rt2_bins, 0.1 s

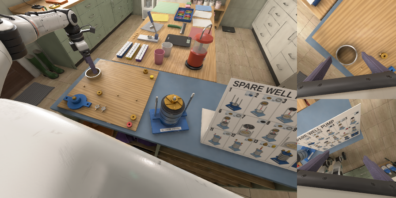R 360 -400 1201, 0 0 -100, -48 -88 0, 128. L 531 578 900, 0 1 -100, -51 -86 -1, 112. Base. Head 23 54. Camera 137 28 1357, 54 23 -81, 39 -92 0

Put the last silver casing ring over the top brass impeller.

0 128 128 128 128 128 128 0 126 129 121 128 128 128 31 128 128 128 128 128
